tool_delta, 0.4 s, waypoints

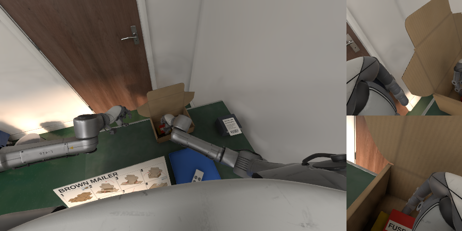R -61 795 413, -29 95 -11, -35 0 94, 40, tips 12 9 134, 16 82 136, 7 48 67, -11 47 60. L -237 624 366, 22 97 13, -22 18 -96, 14, tips 15 -29 135, 17 -72 136, 7 -47 80, -11 -44 71. Base. Head -9 57. Camera 831, 0 84 54, 100 0 0

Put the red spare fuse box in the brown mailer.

R499500501500500500504t499496500i500503500m500500500r500500500 L500500500t500500500i501500500m500500501r500500499 B500500500 E499500
